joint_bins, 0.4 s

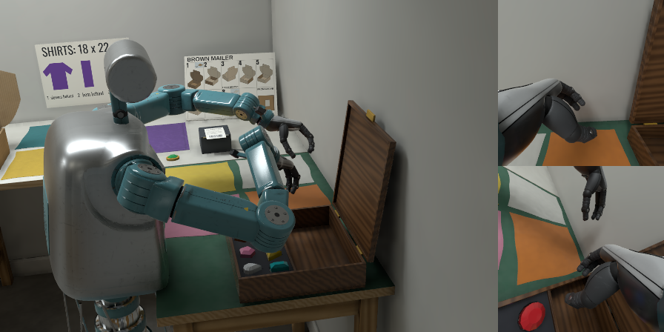R joints 74 27 -61 116 44 -92 48, 500 -54 136, 4 -3 -100, 91 42 2, 50, tips 15 14 124, 21 79 125, 4 79 125. L joints 95 42 -86 98 58 -41 85, 631 87 188, 13 -63 -76, -99 -9 -10, 49, tips 15 -14 124, 21 -79 125, 4 -79 126. Torso joints 268. Base. Camera -109 -1435 899, 32 86 -41, 93 -37 -5

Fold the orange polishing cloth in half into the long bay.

132 104 123 104 107 111 159 133 128 128 128 128 128 128 128 128 128 137 132 113 125 144 111 76 132 128 128 128 128 128 128 128 128 128 128 128 128 128
